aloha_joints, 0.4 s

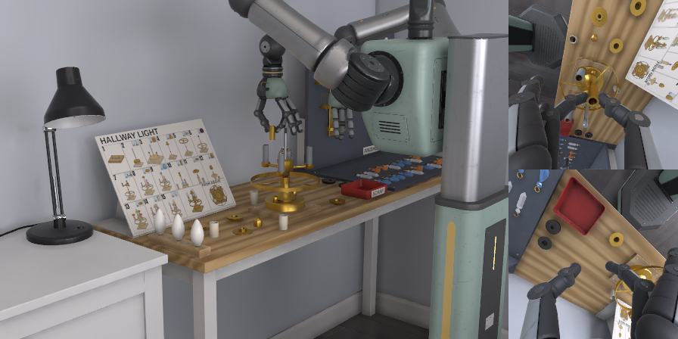R joints 131 45 -132 116 -69 20 21, 483 -276 214, 0 -1 -100, -68 73 -1, 37, tips 0 -28 145, 23 103 129, 0 27 146, -23 102 129. L joints 126 15 -113 102 -70 31 9, 498 43 274, 0 0 -100, 97 24 0, 12, tips 0 15 144, 23 -79 145, 0 -14 146, -23 -78 145. Torso joints 695. Base. Camera -854 1641 630, 65 -73 -23, -75 -66 0
[2.200, 0.263, -1.977, 1.783, -1.214, 0.538, 0.162, 0.10, 0.000, 0.015, 0.144, 0.023, -0.079, 0.145, 0.000, -0.014, 0.146, -0.023, -0.078, 0.145, 2.291, 0.794, -2.303, 2.021, -1.205, 0.350, 0.359, 0.29, 0.000, -0.028, 0.145, 0.023, 0.103, 0.129, 0.000, 0.027, 0.146, -0.023, 0.102, 0.129, 0.695, 0.000, 0.000, 0.000]

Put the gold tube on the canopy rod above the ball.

[2.278, 0.083, -1.983, 1.609, -1.187, 0.685, 0.183, 0.00, 0.000, 0.006, 0.141, 0.023, -0.078, 0.145, 0.000, -0.002, 0.141, -0.023, -0.078, 0.145, 2.291, 0.792, -2.302, 2.020, -1.205, 0.351, 0.360, 0.29, 0.000, -0.028, 0.145, 0.023, 0.102, 0.129, 0.000, 0.026, 0.146, -0.023, 0.102, 0.129, 0.695, 0.000, 0.000, 0.000]
